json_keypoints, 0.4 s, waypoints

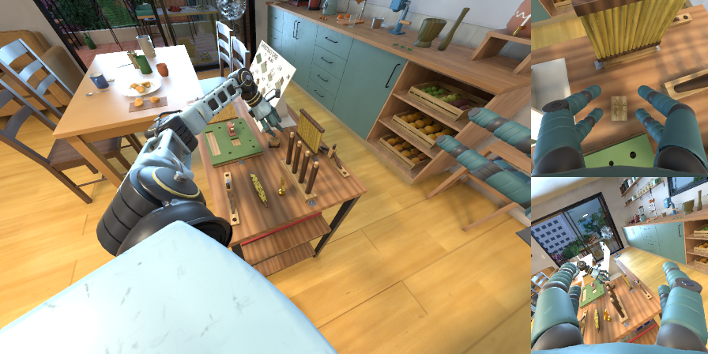R 440 5 386, 58 81 -7, 73 -56 -38, 112, tips 19 -66 131, 19 66 131, -19 66 131, -19 -66 131. L 550 513 99, 45 -35 -82, -61 -79 1, 47, tips 19 32 130, 19 -32 131, -19 -32 131, -19 32 131. Base. Head 49 50. Camera 103 60 539, 42 49 -77, 76 -65 0
{"right": {"points": [369.7, -92.1, 395.0, 391.2, 42.1, 411.4, 487.9, -31.9, 361.2], "thumb": [18.6, -65.8, 131.2], "index": [18.6, 65.7, 131.2], "middle": [-18.6, 65.7, 131.2], "ring": [-18.6, -65.7, 131.2]}, "left": {"points": [495.5, 555.5, 197.1, 529.3, 486.2, 99.2, 570.3, 539.7, 98.7], "thumb": [18.6, 31.7, 130.3], "index": [18.6, -31.9, 130.7], "middle": [-18.6, -32.0, 130.8], "ring": [-18.6, 31.6, 130.6]}, "base": [0.0, 0.0, 0.000], "head": [0.861, 0.874]}

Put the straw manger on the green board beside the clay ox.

{"right": {"points": [369.7, -92.1, 394.9, 391.1, 42.1, 411.5, 487.8, -31.7, 361.2]}, "left": {"points": [495.7, 553.5, 151.8, 530.1, 484.5, 53.8, 571.2, 538.5, 53.6], "thumb": [18.6, 31.9, 130.4], "index": [18.6, -32.3, 130.8], "middle": [-18.6, -32.3, 130.8], "ring": [-18.6, 31.9, 130.7]}}
